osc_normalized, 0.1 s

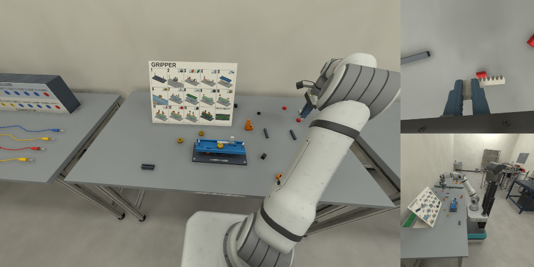R 603 -315 67, 1 0 -100, 98 -17 1, 11. Base. Camera 3 157 524, 68 6 -73, 8 -100 0

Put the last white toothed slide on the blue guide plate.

[-0.066, 0.129, 0.029, -0.003, -0.005, -0.090, 1.00, 0.000, 0.000, 0.000]
